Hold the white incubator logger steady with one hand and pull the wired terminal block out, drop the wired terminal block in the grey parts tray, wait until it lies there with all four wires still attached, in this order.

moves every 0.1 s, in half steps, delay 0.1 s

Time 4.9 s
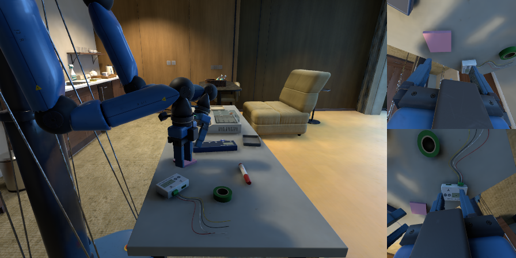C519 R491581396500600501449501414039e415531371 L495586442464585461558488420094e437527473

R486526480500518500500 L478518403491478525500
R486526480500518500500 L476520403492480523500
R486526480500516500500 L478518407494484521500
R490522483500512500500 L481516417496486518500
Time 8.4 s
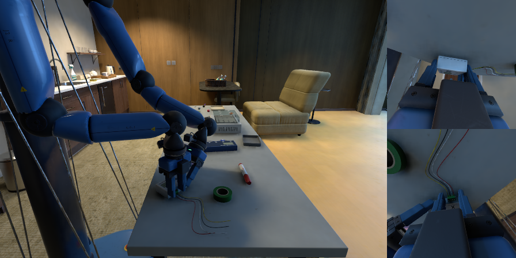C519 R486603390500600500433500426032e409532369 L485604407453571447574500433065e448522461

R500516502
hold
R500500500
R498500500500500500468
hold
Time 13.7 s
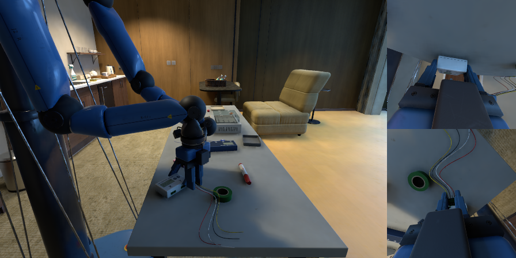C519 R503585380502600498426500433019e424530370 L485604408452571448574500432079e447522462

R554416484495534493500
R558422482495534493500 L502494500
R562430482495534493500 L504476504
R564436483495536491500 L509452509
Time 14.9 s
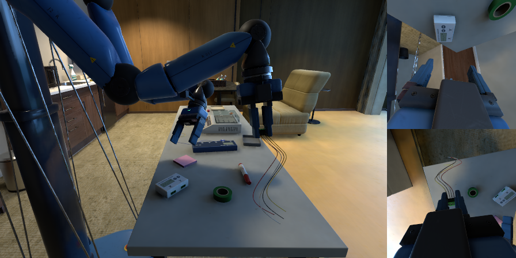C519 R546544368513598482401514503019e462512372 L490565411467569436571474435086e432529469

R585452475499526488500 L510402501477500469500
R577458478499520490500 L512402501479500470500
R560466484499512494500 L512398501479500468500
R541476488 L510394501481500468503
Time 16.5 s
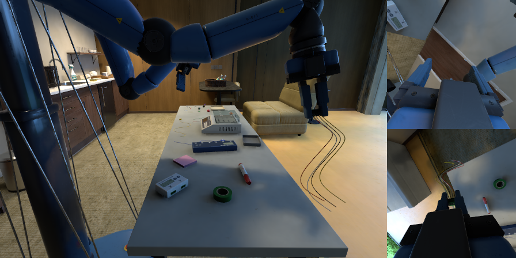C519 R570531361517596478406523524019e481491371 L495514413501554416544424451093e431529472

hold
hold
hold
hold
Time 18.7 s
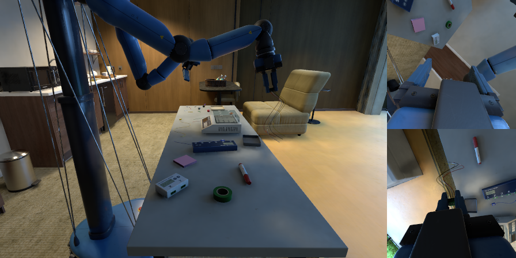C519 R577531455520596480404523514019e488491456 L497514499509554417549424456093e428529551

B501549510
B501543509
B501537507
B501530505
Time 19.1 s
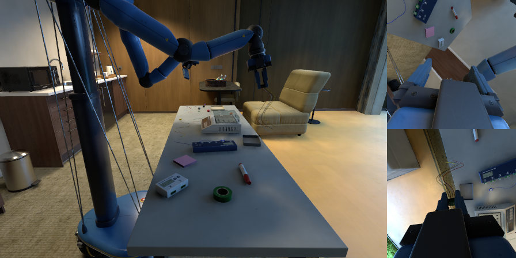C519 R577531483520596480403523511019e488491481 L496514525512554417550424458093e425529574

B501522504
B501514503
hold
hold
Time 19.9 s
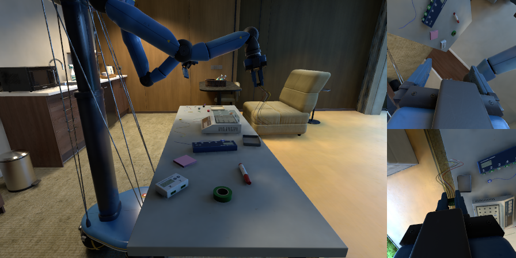C519 R577531495520596481403523510019e488491492 L496514535513555417550425458093e424529585

hold
hold
hold
hold
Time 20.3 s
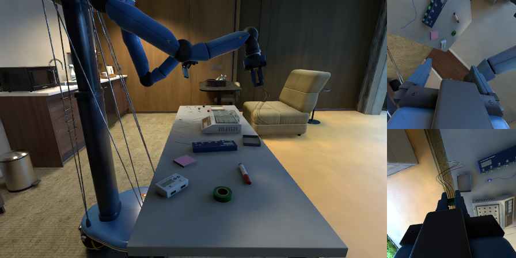C519 R577531496520596481403523510019e488491493 L496514536513554417550424458093e424529585

hold
hold
hold
hold
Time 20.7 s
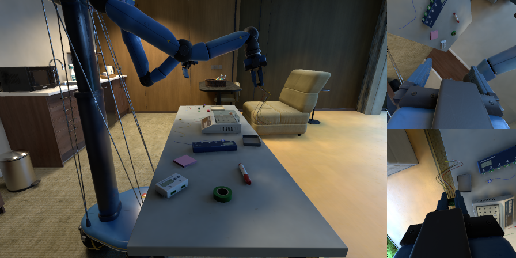C519 R577531495520596481403523510019e488491492 L496514536513555417550424458093e424529585

hold
hold
hold
hold
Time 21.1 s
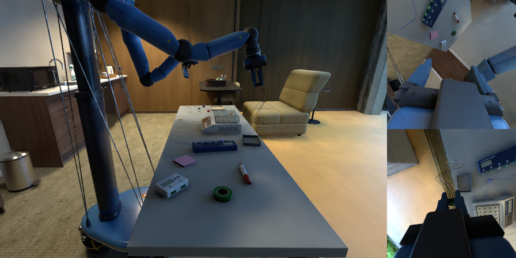C519 R577531496520596481403523510019e488491492 L496514536513554417550424458093e424529585

hold
hold
hold
hold
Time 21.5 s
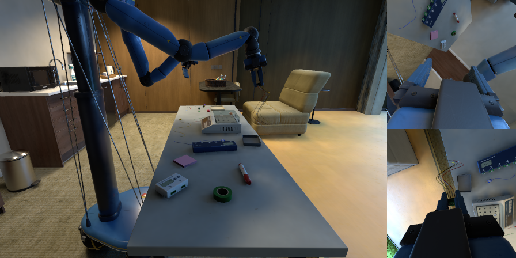C519 R577531496520596481403523510019e488491492 L496514536513554417550424458093e424529585

hold
hold
hold
R500502500 L500502500
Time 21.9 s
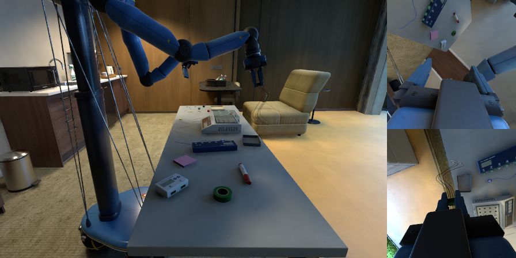C519 R577531495520596481403523510019e488491492 L496514536513554417550424458093e424529585

R500510500e500510500 L500510500e500510500
R500520500e500522500 L498520500e500522500
R500530500e500532500 L498530500e502532500
R500536500e500538500 L500538500e500538500
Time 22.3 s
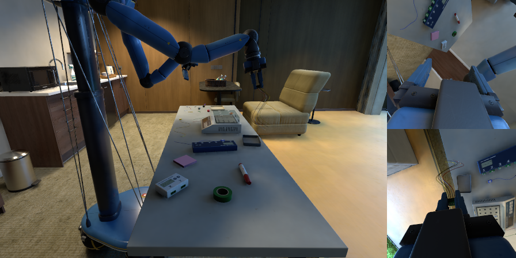C519 R577535496520596481403523510019e488493492 L495517536513554417550424458093e423531585

R500544500e498542500 L500546500e498542500
R500552500e498544500 L500552500e494544499
R498548500e498544500 L500546500e498542500
R498540500e500542500 L500538500e500540500
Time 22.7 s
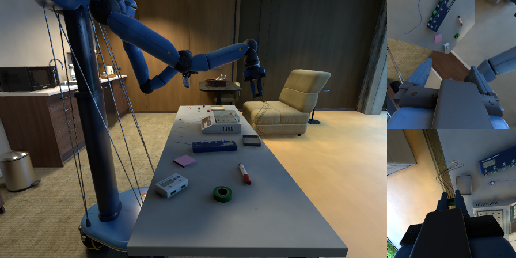C519 R577547496520596481403523510019e487505492 L496529536513554417550424458093e422543585

R500538500e500540500 L500538500e500540500
R500540500e500540500 L500540500e500540500
R500536500e500540500 L500538500e500540500
R500538500e500540500 L500540500e500540500
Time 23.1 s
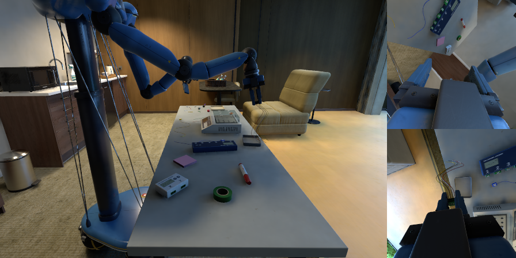C519 R577554496520596481403523510019e487511492 L496537536513554417550424458093e423549585

R500538500e500540500 L498538500e500540500
R498540500e500542500 L498540500e500540500
R498538500e500540500 L500538500e500540500
R500540500e500540500 L500540500e500540500
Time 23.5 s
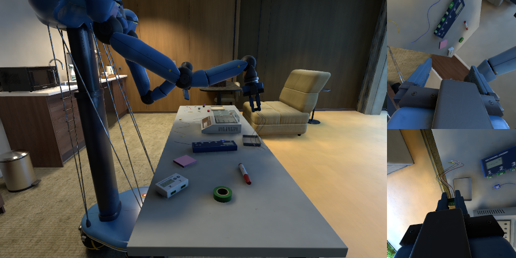C519 R577564496520596481403523510019e487522492 L496547536513554417550424458093e422560585

R500538500e500540500 L500538500e502540500
R500540500e500540500 L500540500e500540500
R500540500e500540500 L500540500e500540500
R500540500e500540500 L498540500e500540500
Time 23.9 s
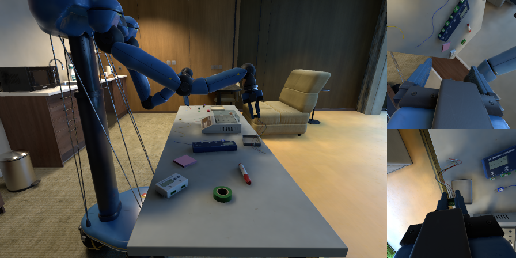C519 R577572496520596481403523510019e487529492 L496555536513554417550424458093e423567585

R498536500e500540500 L498538500e500540500
R498538500e500540500 L500538500e500540500
R500540500e500540500 L500538500e500540500
R500540500e500540500 L500538500e500540500
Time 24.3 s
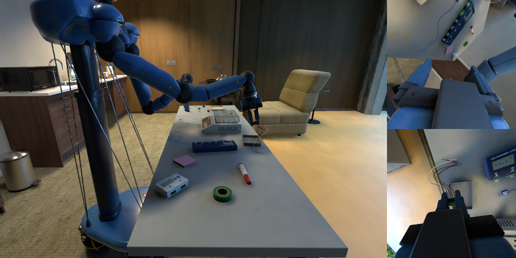C519 R577581496520596481403523510019e487538492 L496563536513554417550424458093e422576585

R500536500e500540500 L500538500e500540500
R500536500e500540500 L500536500e502540500
R500530500e502538500 L498530500e506540501
R500520500e502530500 L498522500e506532501
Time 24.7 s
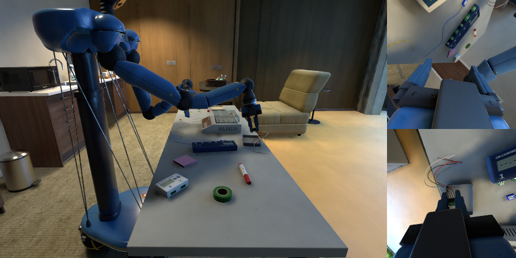C519 R577590496520596481403523510019e488549492 L496572536513554417550424458093e423587585

R500510500e500516500 L500512500e504516500
hold
hold
hold
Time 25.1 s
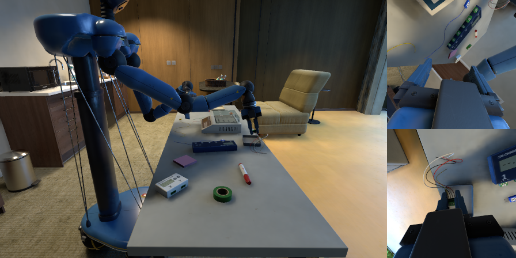C519 R577591496521596481403523510019e488551492 L496574536513554417550424458093e424589585

R498502500
hold
R499506508
R501518524
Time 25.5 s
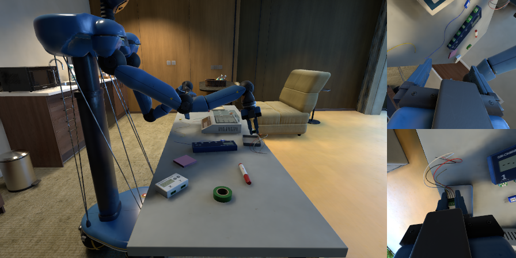C519 R577591496520596481403523510019e488551492 L496574536513554417550424458093e424589585

R502532540
R503544551500502500500
R503548547
R503542530
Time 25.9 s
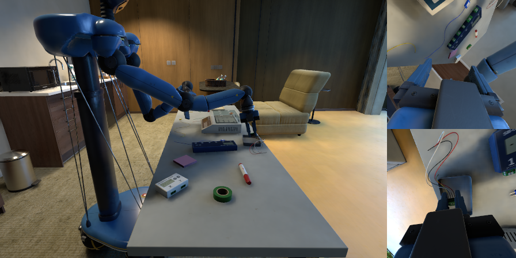C519 R577601506520596480403522511019e488548498 L496574536513554417550424458093e424589585

R500530516
hold
R500502502
hold
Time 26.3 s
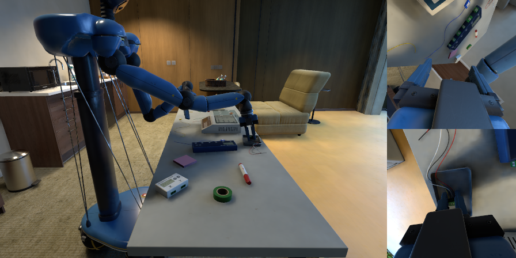C519 R577605508520596481403522511019e488547499 L496574536513554417550424458093e424589585

hold
R498500500500500500514
R498500500500500500511
hold
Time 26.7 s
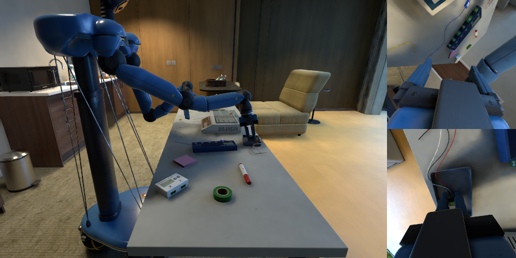C519 R577605508520596481403522511019e488548499 L496574536513554417550424458093e424589585

hold
hold
hold
R500490500
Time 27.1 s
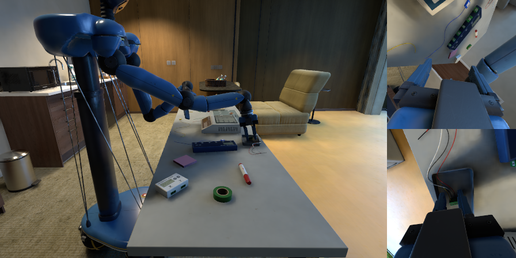C519 R577605508520596481403522511030e488548499 L496574536513554417550424458093e424589585

R496470504
R487448505500500500505
R476430501
R464424494500500500522
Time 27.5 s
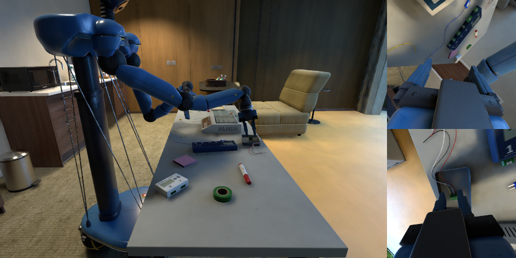C519 R575594508520596481403523511035e487550499 L496574536513554417550424458093e424589585

R453428489
R453440487500500502511
R461456488
R475472491
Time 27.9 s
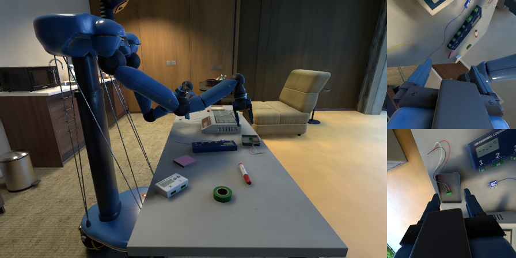C519 R566582506521596481403523511060e483555498 L496574536513554417550424458093e424589585

R488488495
hold
hold
hold
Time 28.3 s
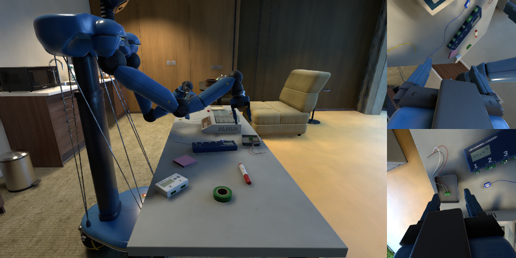C519 R564579505520596481403522511060e482557497 L496574536513554417550424458093e424589585

hold
hold
hold
hold
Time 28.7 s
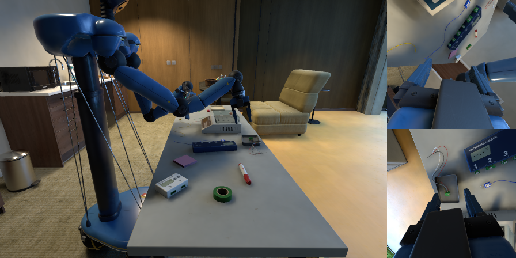C519 R564579505520596481403522511060e482557497 L496574536513554417550424458093e424589585

hold
hold
hold
hold
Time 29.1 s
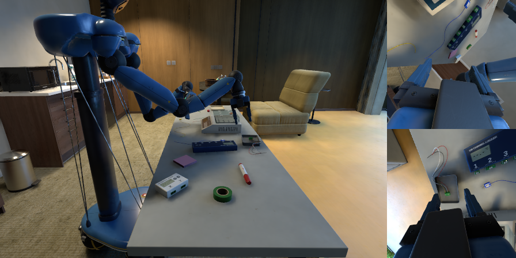C519 R564579505520596481403522511060e482556497 L496574536513554417550424458093e424589585

hold
hold
hold
hold
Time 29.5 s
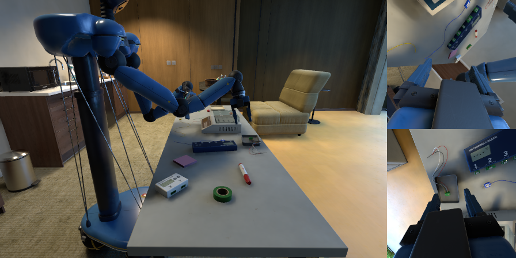C519 R564579505520596481403522511060e482556497 L496574536513554417550424458093e424589585

hold
hold
hold
hold
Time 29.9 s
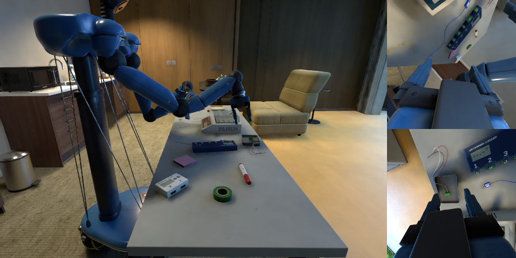C519 R564579505520596481403522511060e482557497 L496574536513554417550424458093e424589585

hold
hold
hold
hold
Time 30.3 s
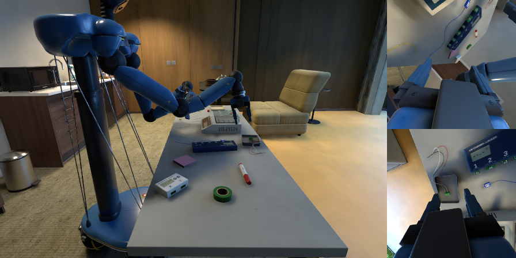C519 R564579505520596481403522511060e482557497 L496574536513554417550424458093e424589585

hold
hold
hold
hold
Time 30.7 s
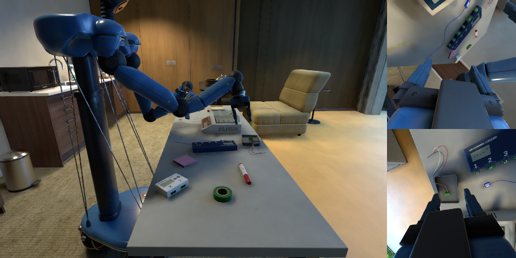C519 R564579505520596481403522511060e482557497 L496574536513554417550424458093e424589585

done
